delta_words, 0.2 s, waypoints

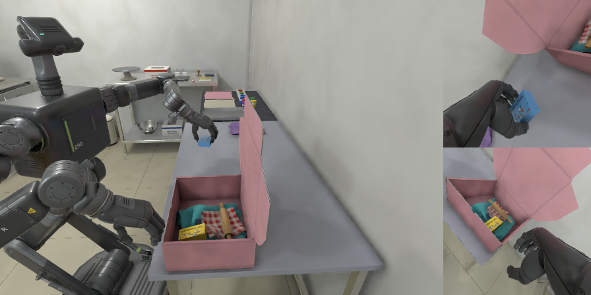R -196 448 401, 1 100 1, 94 -1 35, 39, tips 15 20 124, 21 73 125, 4 74 125, -12 74 121, -27 76 109. L -74 452 950, 11 97 23, -99 8 15, 48, tips 15 -13 125, 21 -77 126, 4 -77 125, -12 -72 122, -28 -91 109. Base. Camera 635, 0 46 89, 100 0 0

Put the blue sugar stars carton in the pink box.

R right 0 close 1t500500500m500500500r500501501 L right 0 close 15t501489499i500506499m500505499r500500500l500500500 B493445536
